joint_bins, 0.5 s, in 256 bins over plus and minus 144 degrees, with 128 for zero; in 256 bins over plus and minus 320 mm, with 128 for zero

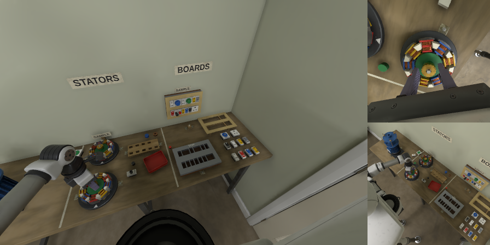R joints -96 89 95 115 93 86 33, 591 278 70, 0 0 -100, -79 -61 0, 42. Torso joints 631. Base. Camera 249 -26 648, 69 -23 -68, -32 -95 0

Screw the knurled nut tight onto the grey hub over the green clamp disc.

128 128 127 128 128 129 78 98 126 128 128 128
